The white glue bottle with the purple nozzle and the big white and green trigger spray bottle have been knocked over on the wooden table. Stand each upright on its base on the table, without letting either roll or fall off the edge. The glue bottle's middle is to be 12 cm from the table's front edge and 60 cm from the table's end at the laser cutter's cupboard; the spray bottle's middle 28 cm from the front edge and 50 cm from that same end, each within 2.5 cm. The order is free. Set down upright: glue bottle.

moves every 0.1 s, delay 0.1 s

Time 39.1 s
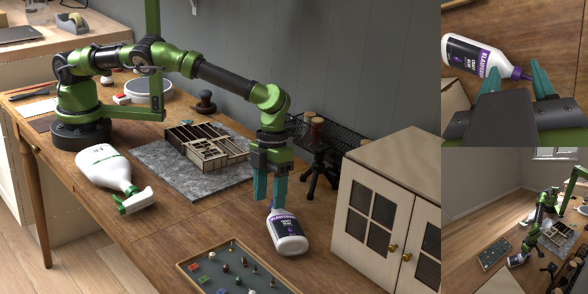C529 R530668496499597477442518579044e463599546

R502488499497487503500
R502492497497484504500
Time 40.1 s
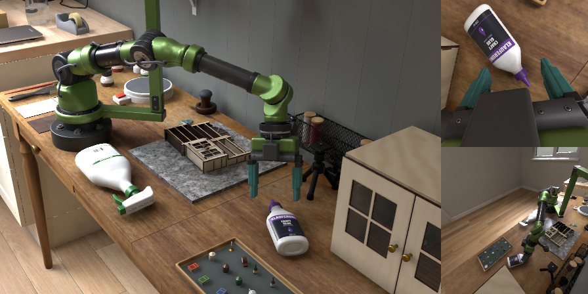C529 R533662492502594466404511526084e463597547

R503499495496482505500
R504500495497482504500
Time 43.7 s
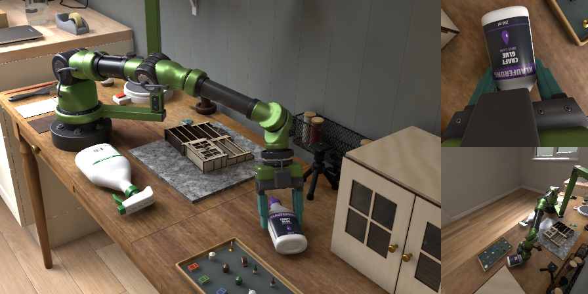C529 R535672484508594466401504489064e465609544

R485468502514506496500
R481465503516507495500
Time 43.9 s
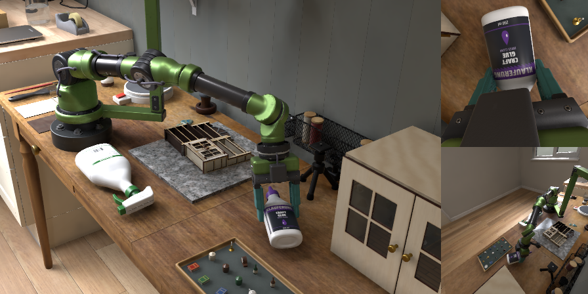C529 R532665484510596476401508494064e462606542

R478465503517508495500
R475467503517508495500
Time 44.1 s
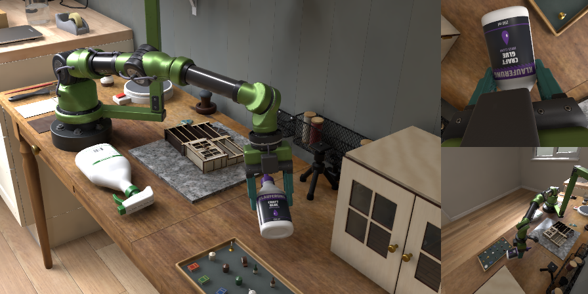C529 R528660484512598484401512499064e460604541

R475471504517507495500
R474476504517507495500
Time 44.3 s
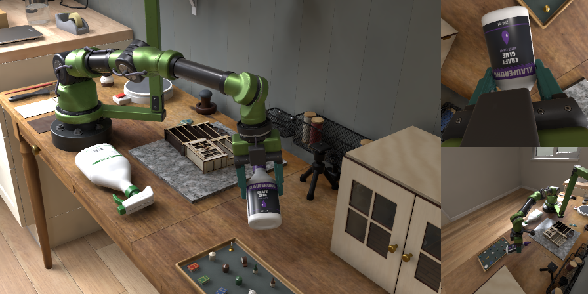C529 R523653485515599496401515507064e456601539

R475481504517508495500
R474485504517508495500e474494485
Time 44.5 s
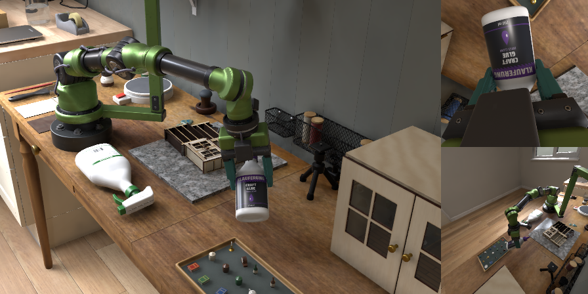C529 R518648486519598508403518514064e452598536

R474488505518507495500
R474490504517508495500
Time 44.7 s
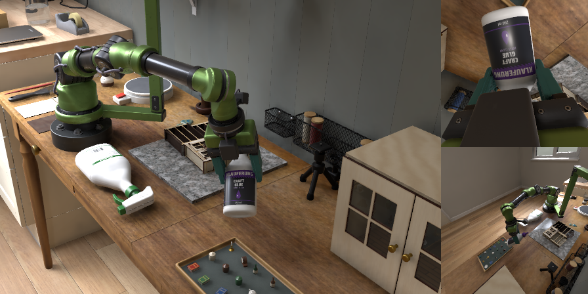C529 R512646487524595519404519522064e446597533

R475491504517508495500
R475492503517507495500
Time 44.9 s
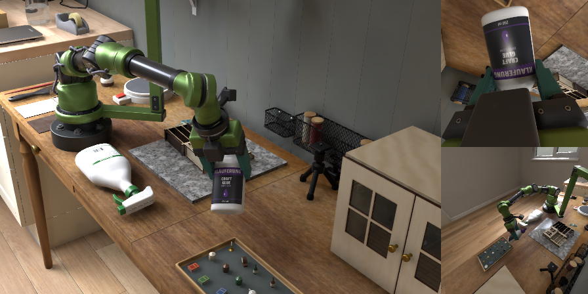C529 R505643488530590532407520532064e437595528

R475494503517507495500
R475496504517508495500
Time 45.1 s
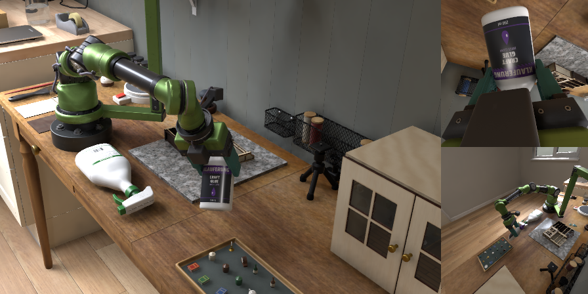C529 R501642488534585539409519537064e435595527

R476497504518508495500
R478499503518507495500
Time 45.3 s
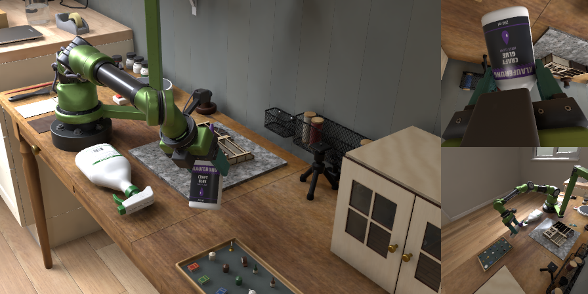C529 R496641489540578547413517545064e428595525

R480503502517507495500
R483508502517507495500
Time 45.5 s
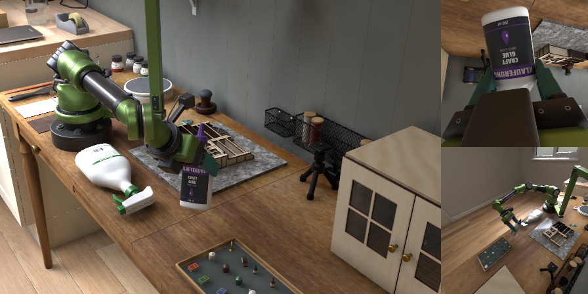C529 R491641490546570555416514552064e423596523

R486514502517507495500
R489518502517507495500
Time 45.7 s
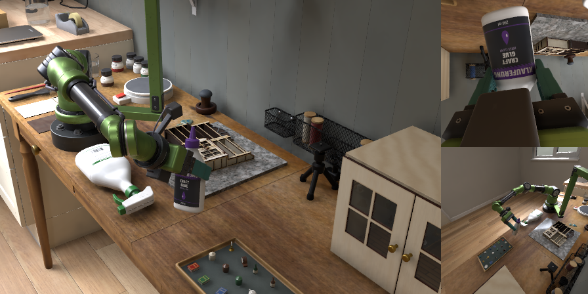C529 R488644490551561561419510558064e419599521

R492519501515507496500
R494517501513506496500
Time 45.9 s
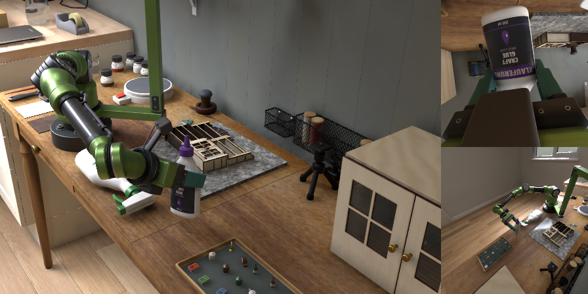C529 R486648490557551565423505563064e415603519

R496513501509504497500
R497508500505502498500
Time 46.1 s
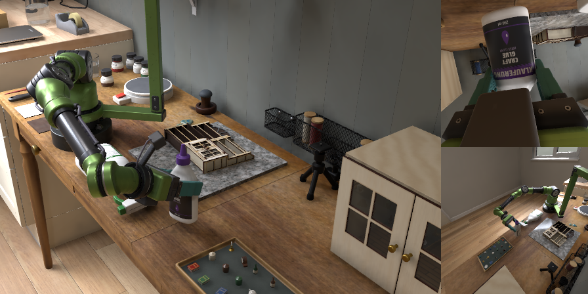C529 R484652491561543567426501567064e412607518

R499503500503501499500
hold
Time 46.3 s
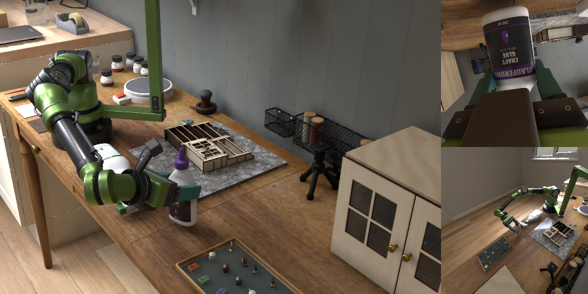C529 R484653491562540567426500568064e411610517

R500500500
hold
R500500500
R500502500
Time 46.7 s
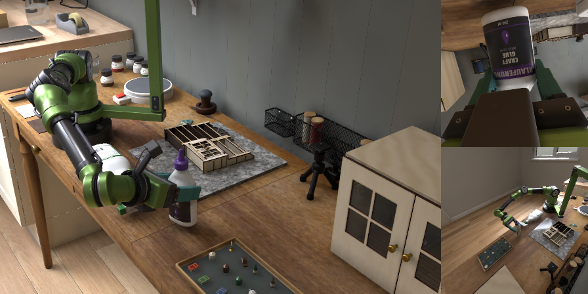C529 R484653491562540567427500568064e411610517

R500504500
R500507500
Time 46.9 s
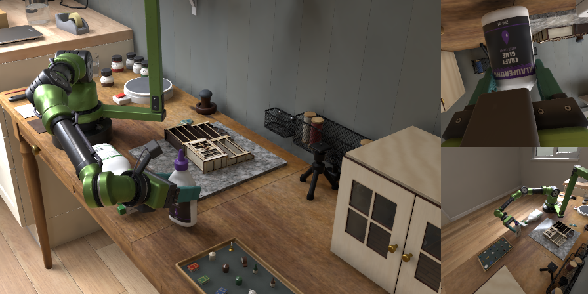C529 R484654491562540567427500568064e412611517

R500509500
R500508500
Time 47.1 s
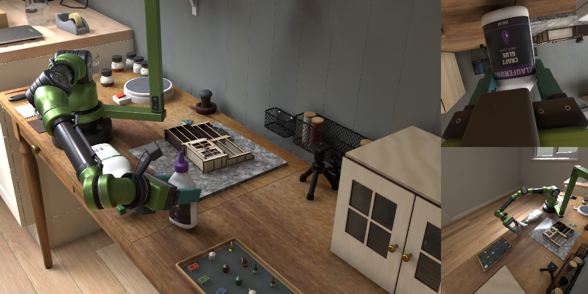C529 R484655491562540567427500568064e412611517

R500506500500500500520
hold
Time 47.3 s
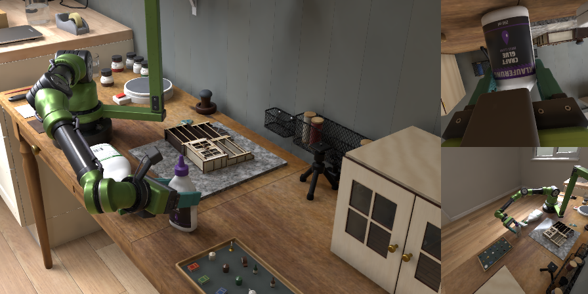C529 R484657491562540567427500568064e412612517

R500502500
hold
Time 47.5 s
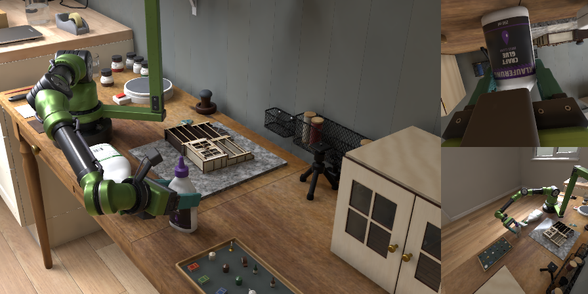C529 R484657491562540567427500568071e412613517

hold
hold
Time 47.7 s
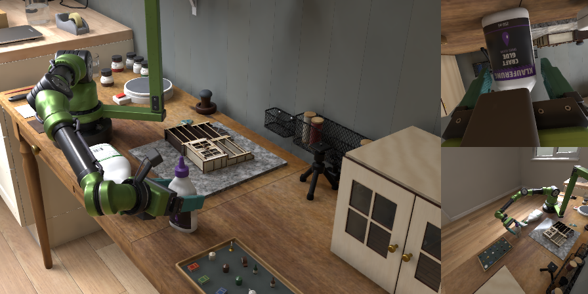C529 R484658491562540567427500568084e412613517

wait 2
R497497496500503500500
R494493492500506500500
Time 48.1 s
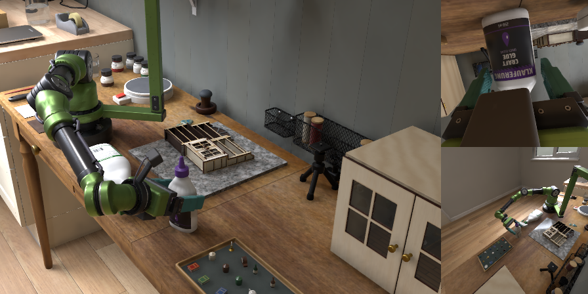C529 R484658491562540567427500568084e412613517

R489488487499509500500e479489501
R486486484498511500500
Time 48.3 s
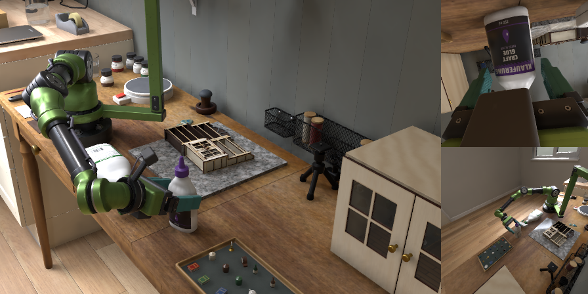C529 R482656488566540564431500572084e410611517

R482488487496508501500
R481492494493501501500
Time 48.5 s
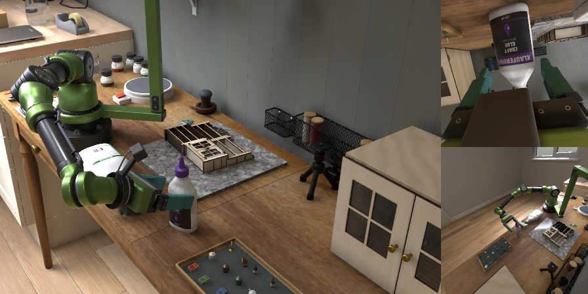C529 R479653485571541557437501577084e404609518

R480496502491494502500
R480500507489489502500
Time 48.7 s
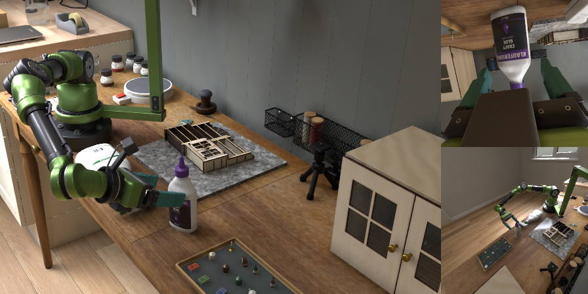C529 R474651485569547556434506575084e400603519

R480502510487486502500
R479503510487485502500
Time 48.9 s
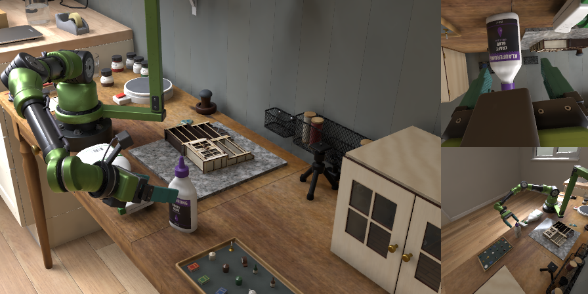C529 R470652486564552557429511570084e399602520

R479503510487485503500
R479503510487485503500
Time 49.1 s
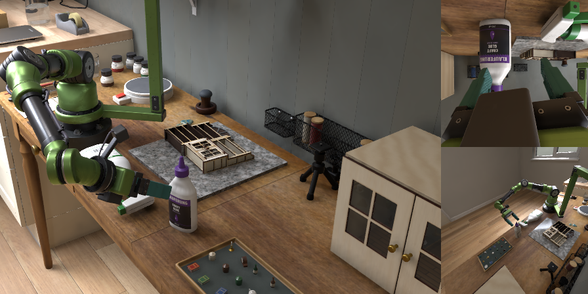C529 R465652489555560558420517557084e398597521

R479503510487486503500
R480503510488486503460
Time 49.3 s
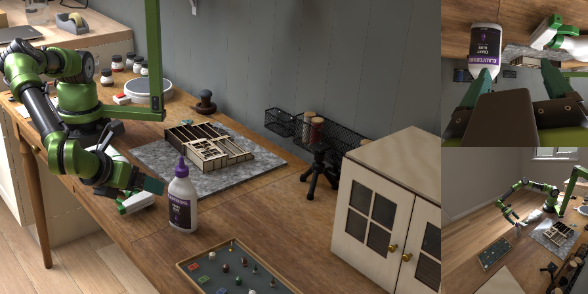C529 R461653490549565558415520549084e397595522

R483503511488485503500
R485503512487485502500e492482510
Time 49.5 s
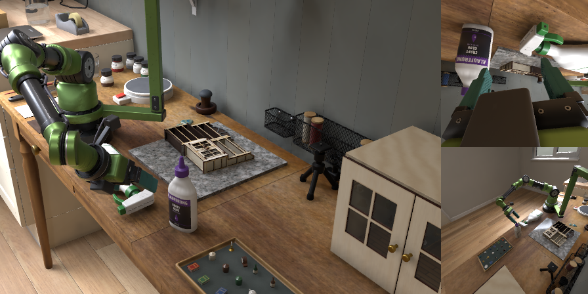C529 R457654493542571556410522538084e396591524

R489502515487486502500e492481512
R493502517487486503500
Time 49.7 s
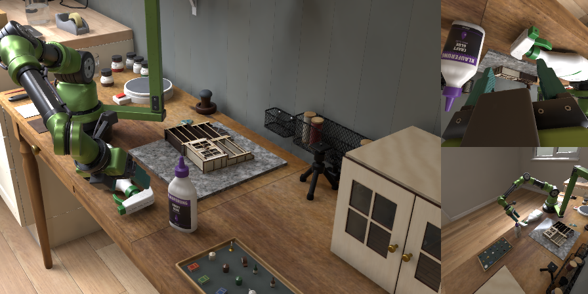C529 R454654495535578553406524526064e394587526

R496502518487486503500
R496502518488486503500
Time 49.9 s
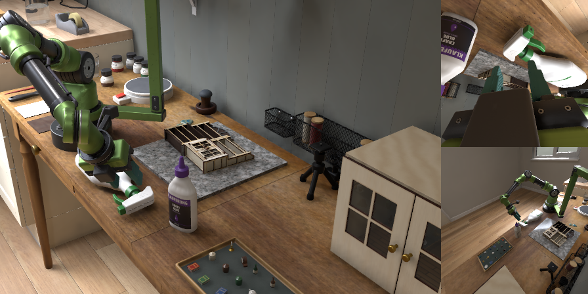C529 R453655499527583548404524513044e393582530

R496502519488485503500
R497501519487485502500
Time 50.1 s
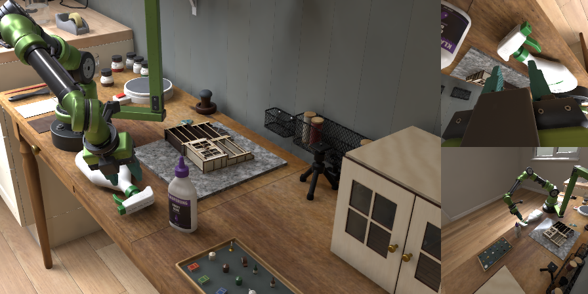C529 R452655503521588543403522501044e393578533

R497501518487486502500
R496501517487486502500
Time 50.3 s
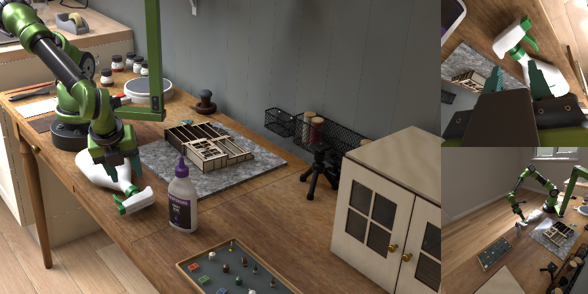C529 R451656507515592536403521488044e393573537

R497501518488486503500
R497502517488486503500
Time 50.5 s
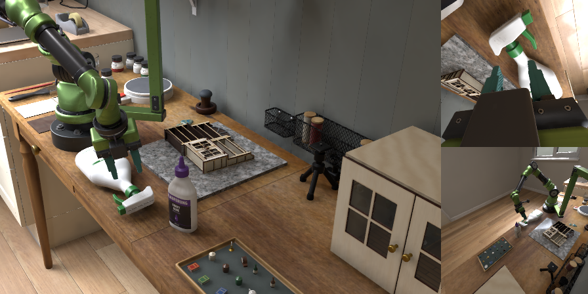C529 R451656512509596526405516473044e394566544

R497504515487486503500e501485518
R498506511487486502500e502488516
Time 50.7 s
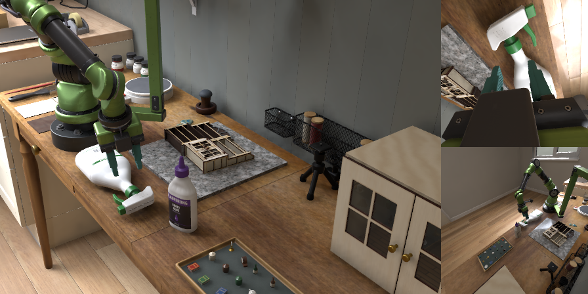C529 R450657515505598520407512464044e394564546

R499510506488486502500
R499513502490487502500
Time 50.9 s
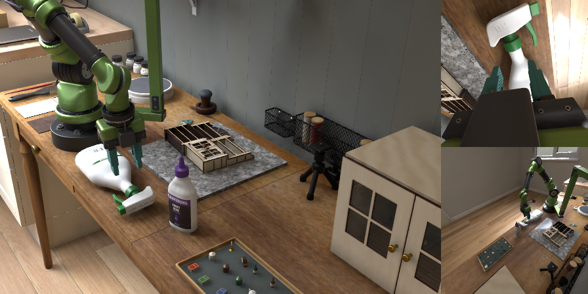C529 R450658517502599510411507454044e394561549

R499512500492491502500
R500508499495495501500
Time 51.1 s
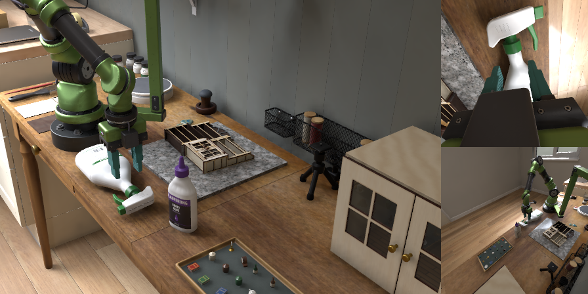C529 R449661517500600503416502446044e396560551

R500504499497497500500
R500501500499499500500
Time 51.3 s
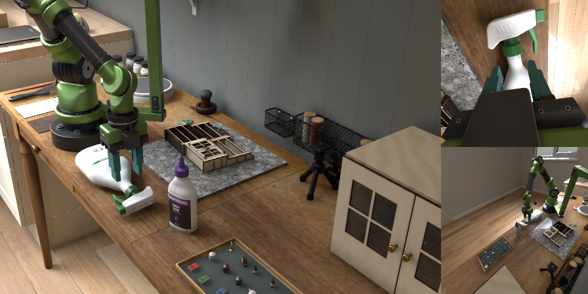C529 R450663517499600500418499443044e397560551

hold
hold
R500504500
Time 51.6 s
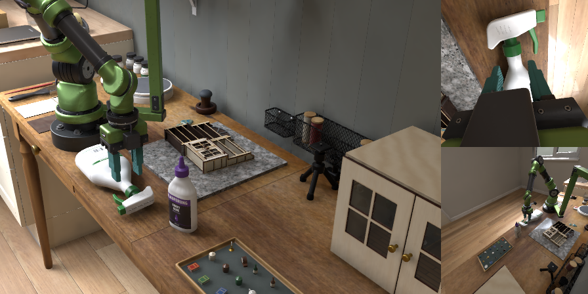C529 R449663517499600499418499443044e397560551

R500509500
R500515500
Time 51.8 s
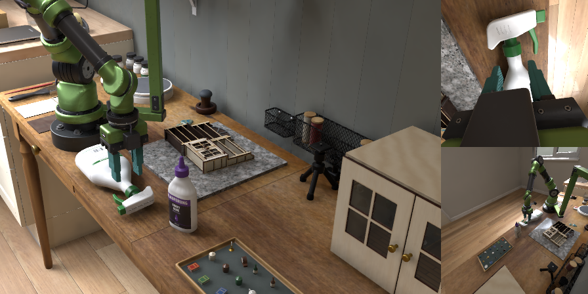C529 R449663517499600499418499443044e397560551

R500520500
R500523500
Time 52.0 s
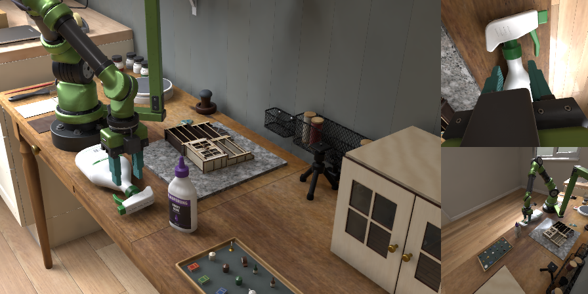C529 R449666517499600500418499443044e397561549

R499522500
R499517500
